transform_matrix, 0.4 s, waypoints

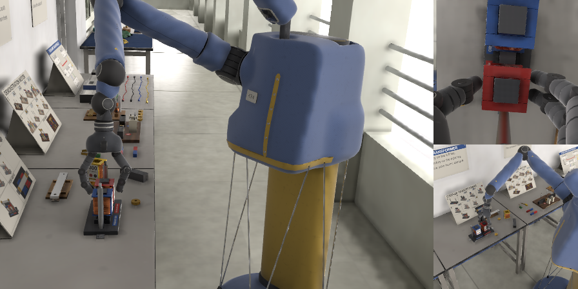R 783 -77 91, 11 17 -98, 82 -57 0, 69, tips 0 -47 176, 15 44 178, -15 45 178. Base. Camera 1590 1278 780, -65 -69 -33, -74 68 4
matrix: 0.561 0.820 0.114 0.783 0.803 -0.572 0.166 -0.077 0.201 -0.001 -0.980 0.091; gripper: 0.069; thumb: 0.000 -0.047 0.176; index: 0.015 0.044 0.178; middle: -0.015 0.045 0.178
base: 0.000 0.000 0.000

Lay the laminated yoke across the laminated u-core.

matrix: 0.568 0.815 0.114 0.783 0.798 -0.579 0.166 -0.077 0.201 -0.003 -0.980 0.117; gripper: 0.065; thumb: 0.000 -0.043 0.176; index: 0.015 0.040 0.178; middle: -0.015 0.041 0.178
